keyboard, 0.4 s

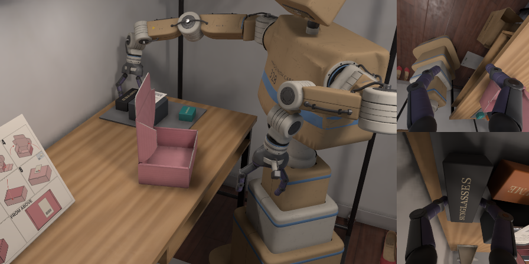R -262 858 1789, -13 95 -29, 93 1 -36, 55, tips 0 -36 146, 0 36 147. L 188 760 1038, -16 98 13, -99 -15 -8, 91, tips 0 54 146, 0 -53 147. Base. Camera 897, 2 49 87, 100 -3 0

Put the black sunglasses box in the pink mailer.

R> d1 r7 s1 x22 thumb 0 18 -7 index 0 -28 -11
